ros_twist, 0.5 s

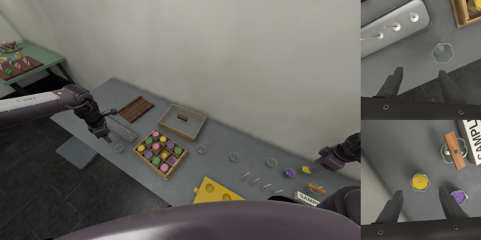R 240 -677 953, 0 0 -100, -49 87 1, 58. L 544 310 970, 0 0 -100, -95 -31 0, 58. Base. Head -9 52. Camera 129 -14 1567, 61 -9 -79, -15 -99 0

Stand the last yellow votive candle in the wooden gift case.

right_twist: {linear: {x: -0.003, y: -0.008, z: -0.014}, angular: {x: 0.00, y: 0.00, z: 0.00}}
right_gripper: {position: 0.058}
left_twist: {linear: {x: 0.000, y: 0.000, z: 0.000}, angular: {x: 0.00, y: 0.00, z: 0.00}}
left_gripper: {position: 0.058}
cmd_vel: {linear: {x: 0.000, y: 0.000}, angular: {z: 0.000}}
head: {pan: 0.00, tilt: 0.00}
